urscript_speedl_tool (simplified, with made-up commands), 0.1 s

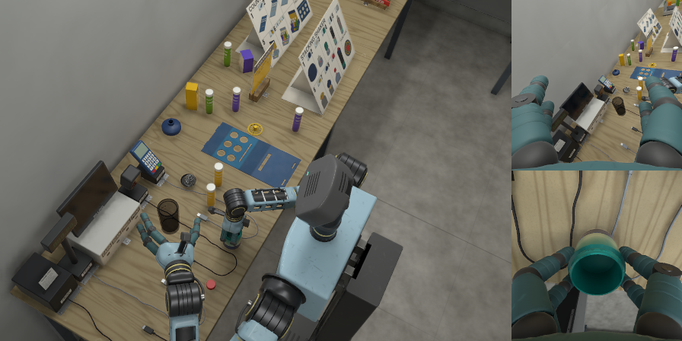R 43 1670 818, 0 100 0, 33 0 95, 49, tips 19 -32 130, 19 33 131, -19 33 131, -19 -32 131. L -123 1161 583, -23 29 93, 93 35 12, 112, tips 19 66 131, 19 -66 131, -19 -66 131, -19 66 131. Base. Camera 1737, 6 84 54, 100 -7 0

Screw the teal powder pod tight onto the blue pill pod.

right: speedl(in_tool([0.005, -0.001, -0.039, 0.00, 0.00, 0.00]), a=5)
right: rq_move(176)
right: set_thumb([0.004, -0.119, 0.050])
right: set_index([0.000, 0.176, 0.113])
right: set_middle([0.000, 0.174, 0.114])
right: set_ring([0.000, -0.173, 0.109])
left: speedl(in_tool([0.000, 0.000, 0.000, 0.00, 0.00, 0.00]), a=5)
left: rq_move(0)
left: set_thumb([0.000, 0.000, 0.000])
left: set_index([0.000, 0.000, 0.000])
left: set_middle([0.000, 0.000, 0.000])
left: set_ring([0.000, 0.000, 0.000])
set_base([0.000, 0.000, 0.00])
